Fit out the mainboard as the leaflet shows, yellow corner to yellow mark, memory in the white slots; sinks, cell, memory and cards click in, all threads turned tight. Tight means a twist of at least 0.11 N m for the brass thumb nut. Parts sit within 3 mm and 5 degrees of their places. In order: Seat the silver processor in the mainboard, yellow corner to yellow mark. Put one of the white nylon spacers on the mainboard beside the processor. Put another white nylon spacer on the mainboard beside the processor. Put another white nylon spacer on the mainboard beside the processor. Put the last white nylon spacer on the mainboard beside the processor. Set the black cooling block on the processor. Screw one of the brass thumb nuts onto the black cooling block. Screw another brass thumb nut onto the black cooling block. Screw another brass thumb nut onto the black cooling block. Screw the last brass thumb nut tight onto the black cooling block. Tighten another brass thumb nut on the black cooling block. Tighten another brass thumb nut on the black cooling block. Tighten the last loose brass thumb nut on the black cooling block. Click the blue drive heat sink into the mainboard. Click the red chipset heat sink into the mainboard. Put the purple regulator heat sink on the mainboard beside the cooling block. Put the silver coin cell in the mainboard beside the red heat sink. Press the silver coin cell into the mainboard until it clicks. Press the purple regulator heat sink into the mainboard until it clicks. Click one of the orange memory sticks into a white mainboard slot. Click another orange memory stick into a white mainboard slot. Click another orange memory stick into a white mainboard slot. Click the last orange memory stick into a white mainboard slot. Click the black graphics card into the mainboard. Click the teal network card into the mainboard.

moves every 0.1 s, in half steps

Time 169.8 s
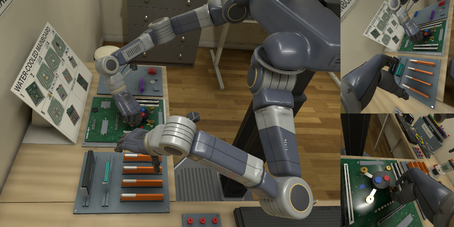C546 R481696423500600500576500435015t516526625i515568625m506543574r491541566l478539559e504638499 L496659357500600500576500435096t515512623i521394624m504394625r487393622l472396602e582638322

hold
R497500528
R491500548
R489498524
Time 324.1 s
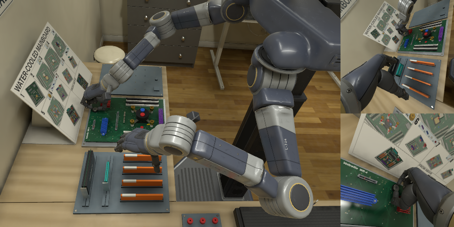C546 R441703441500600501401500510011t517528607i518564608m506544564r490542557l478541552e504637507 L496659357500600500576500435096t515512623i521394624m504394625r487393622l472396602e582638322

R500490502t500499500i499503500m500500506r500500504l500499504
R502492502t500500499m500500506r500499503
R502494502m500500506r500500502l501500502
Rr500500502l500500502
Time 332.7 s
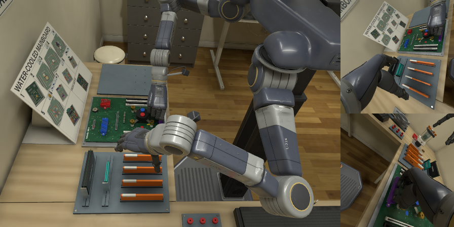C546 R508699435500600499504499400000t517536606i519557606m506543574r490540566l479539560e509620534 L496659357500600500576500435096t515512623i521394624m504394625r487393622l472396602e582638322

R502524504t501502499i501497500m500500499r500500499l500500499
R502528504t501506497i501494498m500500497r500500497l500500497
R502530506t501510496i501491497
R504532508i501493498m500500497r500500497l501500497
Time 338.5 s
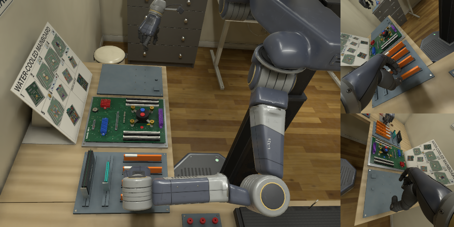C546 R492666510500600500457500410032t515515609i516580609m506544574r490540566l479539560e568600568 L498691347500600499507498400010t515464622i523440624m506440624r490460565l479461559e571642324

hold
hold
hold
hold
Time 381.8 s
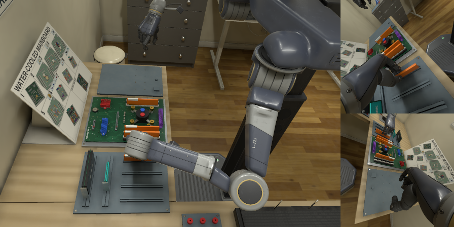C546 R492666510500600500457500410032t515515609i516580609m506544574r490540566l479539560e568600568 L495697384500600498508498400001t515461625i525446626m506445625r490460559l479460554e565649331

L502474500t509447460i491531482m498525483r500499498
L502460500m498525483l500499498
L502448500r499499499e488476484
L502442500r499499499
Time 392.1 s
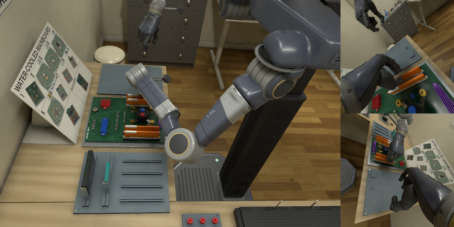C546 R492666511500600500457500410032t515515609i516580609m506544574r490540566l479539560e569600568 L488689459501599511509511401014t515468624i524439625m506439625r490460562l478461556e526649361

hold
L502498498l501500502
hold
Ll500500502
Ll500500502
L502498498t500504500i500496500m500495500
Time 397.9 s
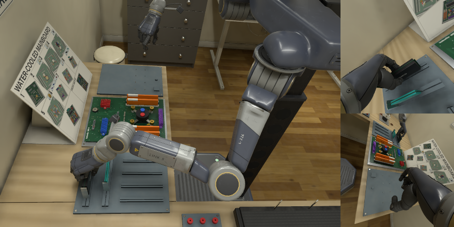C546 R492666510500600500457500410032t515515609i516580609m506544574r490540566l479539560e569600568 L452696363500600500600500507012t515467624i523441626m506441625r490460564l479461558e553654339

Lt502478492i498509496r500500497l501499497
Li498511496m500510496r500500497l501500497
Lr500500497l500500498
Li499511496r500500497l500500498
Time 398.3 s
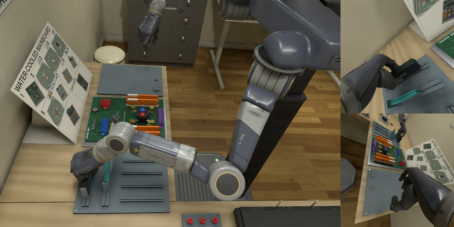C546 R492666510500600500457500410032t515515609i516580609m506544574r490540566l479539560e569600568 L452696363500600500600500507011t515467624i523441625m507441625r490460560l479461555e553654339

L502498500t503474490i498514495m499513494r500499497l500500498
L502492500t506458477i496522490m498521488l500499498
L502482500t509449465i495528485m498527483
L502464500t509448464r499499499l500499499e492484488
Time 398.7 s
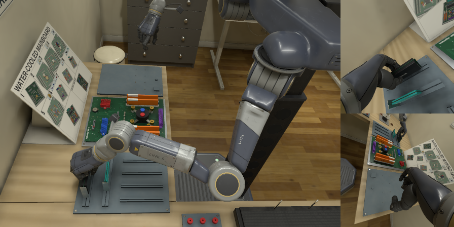C546 R491666510500600500457500410032t515515609i516580609m506544574r490540566l479539560e569600568 L452694363500600500600500508009t516466624i525442625m506442625r490459558l479460553e553654339

L502450500i491528485m498527483r499499499l500499499e488476484
L502444498i494530484r500499499e486476484
L502442500r500499499l500499499
L502444506
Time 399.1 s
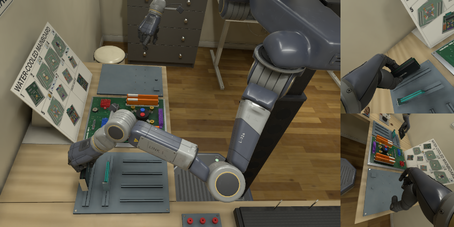C546 R492666510500600500457500410032t515515609i516580609m506544574r490540566l479539560e569600568 L452682363500600500600500507009t516466624i524441626m506442625r490458557l478458551e550649336

L505450518
L511468546
L516484576
L521496595500500502500e477508521
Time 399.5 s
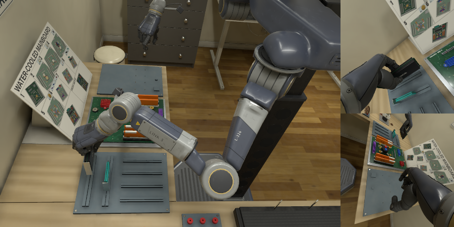C546 R492666510500600500457500410032t515515609i516580609m506544574r490540566l479539560e569600568 L455677375500600500600500507009t516465624i524441626m506442625r490458556l478458551e547648337

L523498599e473506525
L523498599e467508531
L521498599500500502500e463508535
L521498599e459504539
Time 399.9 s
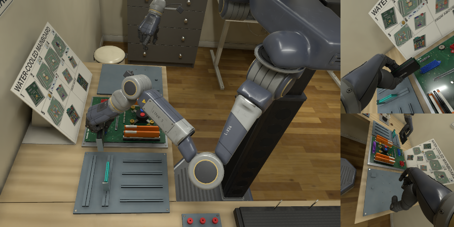C546 R492666510500600500457500410032t515515609i516580609m506544574r490540566l479539560e569600568 L459677397498600500600502508009t516466624i524441626m506442625r490458556l478458551e540650344

L523498599e457502543
L523496599500502502500e457500547
L523498597e458500551
L521500593e458498555
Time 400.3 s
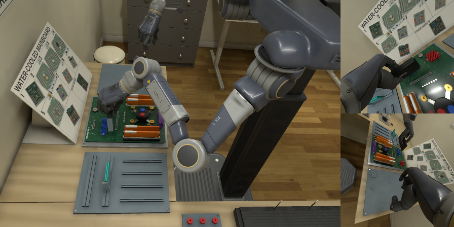C546 R492666511500600500457500410032t515515609i516580609m506544574r490540566l479539560e569600568 L464677422497600500600503507009t516466624i524441626m506442625r490458556l478458551e528650357

L519502585502500502500e462496553
L514510556
L509522524t507449465i494531483r500499499
L504528506
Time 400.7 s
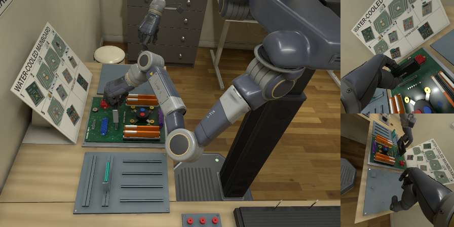C546 R492666511500600500457500410032t515515609i516580609m506544574r490540566l479539560e569600568 L466681430496600500600504507009t515466624i524442625m506442625r490457556l478458551e526651362

L502532500500500500500
L502532498
L502530498
L502522498
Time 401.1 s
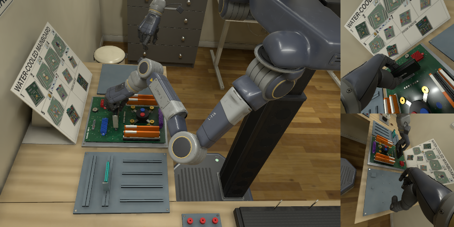C546 R492666511500600500457500410032t515515609i516580609m506544574r490540566l479539560e569600568 L465688430497600500600503507009t515466624i524442625m506442625r490457556l478458551e529654363

L502516498
hold
L502500498
hold
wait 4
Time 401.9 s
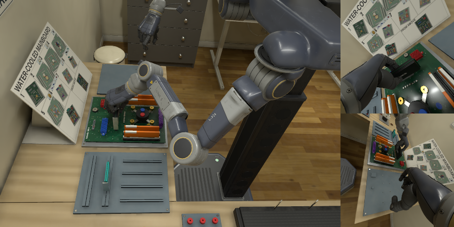C546 R492666511500600500457500410032t515515609i516580609m506544574r490540566l479539560e569600568 L465690430497600500600503507009t515466624i524442625m506442625r490457556l478458551e530655363

L502498498500500502500
L502500496
L502502496502500502500
L502502498
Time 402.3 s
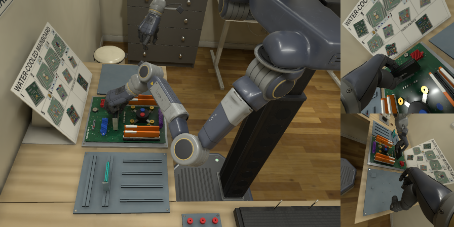C546 R492666511500600500457500410032t515515609i516580609m506544574r490540566l479539560e569600568 L465690430495600501600505507009t515466624i524442625m506442625r490457556l478458551e531655362

L502502500
L502504498
L502504498
L504504498e498496498
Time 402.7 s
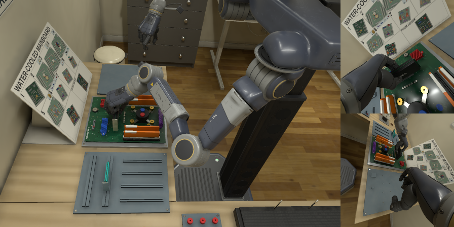C546 R492666511500600500457500410032t515515609i516580609m506544574r490540566l479539560e569600568 L465691430495600501600505507009t514466624i524442625m506442625r490457556l478458551e531656362

hold
hold
hold
L504508500498500500500
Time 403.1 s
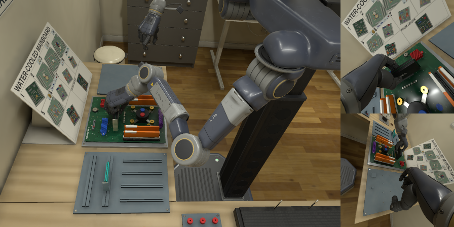C546 R492666511500600500457500410032t515515609i516580609m506544574r490540566l479539560e569600568 L465691430495600501600505507009t514466624i524442625m506442625r490457556l478458551e531655362

L504514500498500502500
L504520498
L504524500498500500500
L504528500498500500500
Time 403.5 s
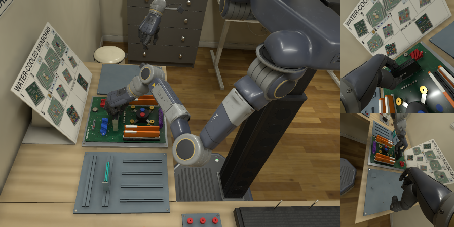C546 R492666511500600500457500410032t515515609i516580609m506544574r490540566l479539560e568600568 L465692430492600500599508507009t514466624i524442625m506442625r490457556l478458551e531656362

L504530500t510448463i494529484
L504530498
hold
hold
L504524500
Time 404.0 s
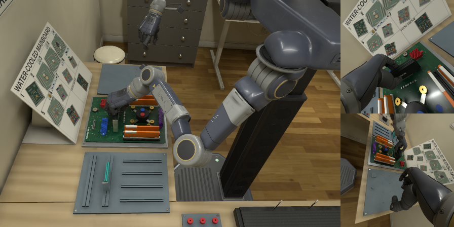C546 R492666511500600500457500410032t515515609i516580609m506544574r490540566l479539560e568600568 L465693430492600500599508507009t515465624i524442625m506442625r490457556l478458551e532656362

L502526500498500496500
L502528498
hold
L502530498498500494500
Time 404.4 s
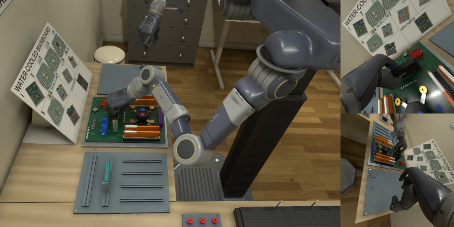C546 R492666511500600500457500410032t515515609i516580609m506544574r490540566l479539560e568600568 L465693430493600499599508507009t514465623i524442625m506442625r490457556l478458551e532656363

L502532500
hold
L504532498500500496500
hold
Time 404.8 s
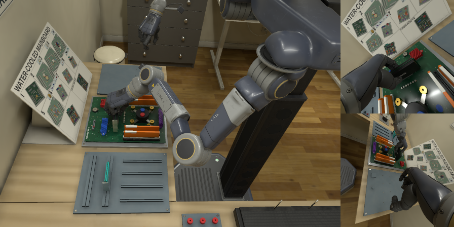C546 R492666510500600500457500410032t515515609i516580609m506544574r490540566l479539560e568600568 L465693430493600499600507507009t514465623i524442625m506442625r490457556l478458551e531656363

hold
L502524498
L504514498500500500500
L502506498
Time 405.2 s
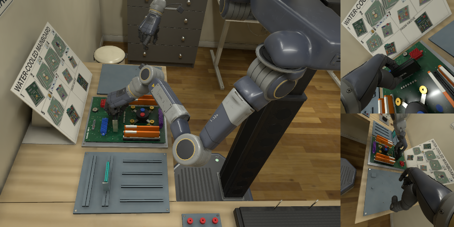C546 R492666511500600500457500410032t515515609i516580609m506544574r490540566l479539560e568600568 L465693430493600500600507507009t515465624i524442625m506442625r490457556l478458551e532656363

L502500500500500502500
L502498500
L502496500
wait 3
L502498498t504470487i497516494m499515493
Lt499500500i500501500m500501500
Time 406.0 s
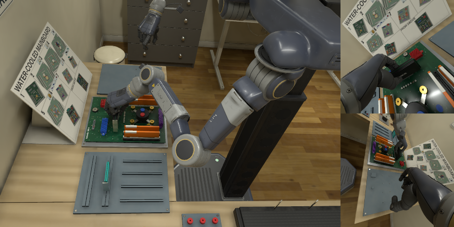C546 R492666511500600500457500410032t515515609i516580609m506544574r490540566l479539560e569600568 L465693430493600500599507507009t515466624i524441626m505441626r490457556l478458551e532656363

Lt500501500i500499500m500499500
Lt500502499i500497499m501498499
Lt500502499i500496499m500497499
Lt500506500i500492500m500492500r500501502l500501501
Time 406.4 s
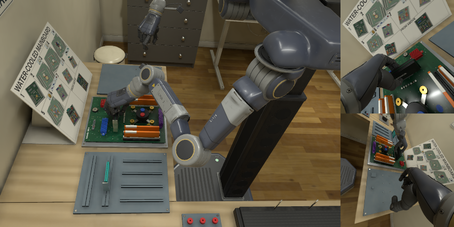C546 R492666511500600500457500410032t515515609i516580609m506544574r490540566l479539560e569600568 L465693430492600499599508507016t514469624i524438625m506439625r490457556l478458551e532656362

Li499495500m500494500r500504503l501502505
Lt501503501m501497500r500501505l500501503
Lr500501503l501502503
L502498500t501499500r500499505l501502503
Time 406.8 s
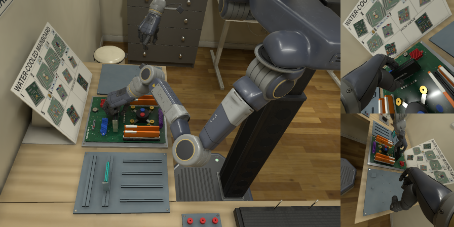C546 R492666511500600500457500410032t515515609i516580609m506544574r490540566l479539560e569600568 L465693430492600499599508507026t515474624i523433625m506433625r490459560l478460555e532656362

L502496500t500499500e492492498
L502494498
L502488496r500500502l500500501
L502482498l500500501
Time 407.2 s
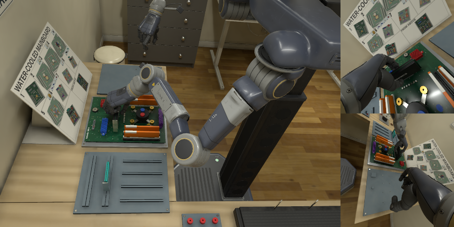C546 R492666511500600500457500410032t515515609i516580609m506544574r490540566l479539560e569600568 L465691430492600499599508507025t515473624i523433625m506433625r490459564l479462558e531655362

L502474500
L502466500r500501501l500499501
L502458498
L502452498
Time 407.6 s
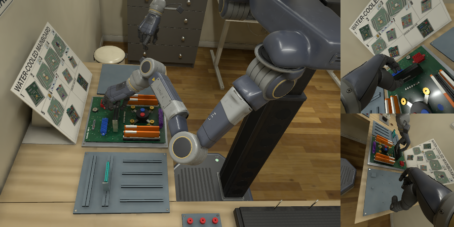C546 R492666511500600500457500410032t515515609i516580609m506544574r490540566l479539560e569600568 L465684430492600499599508507025t515473624i523433625m506433625r490460566l478461559e529653362

L504462500
L502482498
hold
L502500498
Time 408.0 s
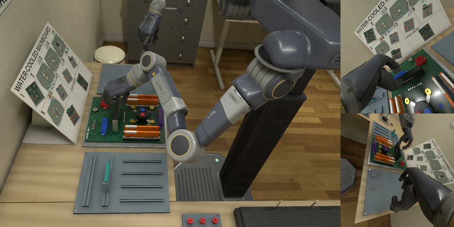C546 R492666511500600500457500410032t515515609i516580609m506544574r490540566l479539560e569600568 L465679430492600499599508507025t515473624i523433625m506433625r490460566l478461559e527652363

hold
hold
L502490494t500497500m500501500
L504482484t501490497i500504499m500505498r500500498l501500499e496490490
L505486452500500498500t500496499i500501500m500502499r499500500l501500500e513494466
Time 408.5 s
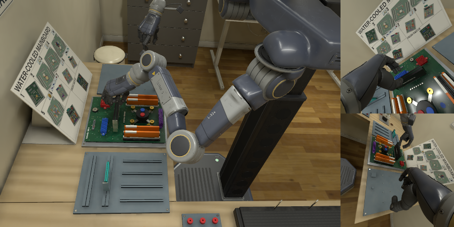C546 R492666511500600500457500410032t515515609i516580609m506544574r490540566l479539560e569600568 L466677428493600499599507507017t516467623i523435625m506436624r490460565l479461559e527651361

L504494418t501491497i500504499m500504498r500500498l500500499e536504447
L505498402500500498500t500502501i500499501m500499501r500500501l500500501e552508440
L505498400500500496500t500496500i500502500m500502500r500500499l500500499e556506444
L505498402t499507502i500498501m500497502r500500501l500500501e557504450
